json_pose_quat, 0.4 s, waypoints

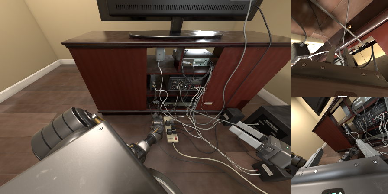R 493 -48 446, 25 97 -7, 86 -25 -44, 110. L 611 392 0, 63 49 -60, -5 80 60, 26. Head 45 41. Camera 110 59 770, 53 53 -66, 70 -71 0
{"right": {"position": [0.493, -0.048, 0.446], "rotation": [0.529, -0.663, -0.308, -0.431], "gripper": 0.110}, "left": {"position": [0.611, 0.392, 0.000], "rotation": [0.324, 0.084, 0.891, 0.307], "gripper": 0.026}, "head": [0.780, 0.722]}

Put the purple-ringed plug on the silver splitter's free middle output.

{"right": {"position": [0.493, -0.048, 0.447], "rotation": [0.528, -0.663, -0.309, -0.431]}, "left": {"position": [0.615, 0.395, -0.004], "rotation": [0.324, 0.084, 0.891, 0.308]}, "head": [0.782, 0.721]}
